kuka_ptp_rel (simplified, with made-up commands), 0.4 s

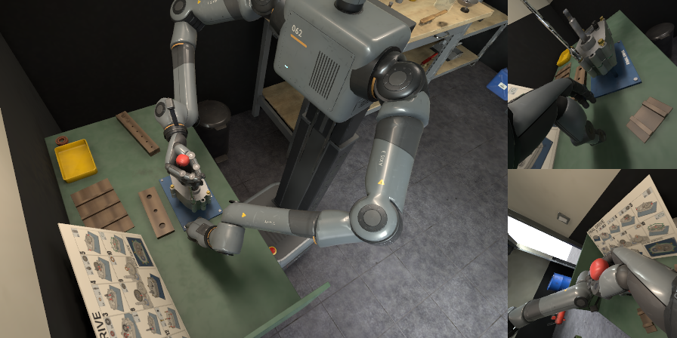R joints 33 62 -70 110 10 17 146, 482 9 1143, -29 96 0, 91 28 -31, 0, tips 19 50 120, 24 58 126, 6 45 122, -14 60 122. L joints 52 46 -86 90 87 -27 -33, 514 70 879, 0 0 -100, -22 97 0, 58, tips 16 -9 124, 27 -84 125, 6 -84 125, -13 -40 67. Torso joints 844. Base. Camera 697 393 1807, -42 -39 -82, -77 62 10

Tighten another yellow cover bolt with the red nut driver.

R: PTP_REL {A1 -30.85, A2 -24.84, A3 24.17, A4 7.45, A5 -19.36, A6 -30.77, A7 -4.84}
R: SET_ring({ring_x -0.3, ring_y 4.1, ring_z -0.4})
L: PTP_REL {A1 0.04, A2 0.47, A3 0.06, A4 0.53, A5 0.04, A6 0.00, A7 0.04}
L: GRIP(58.2)
SET_torso({t1 -1.9})
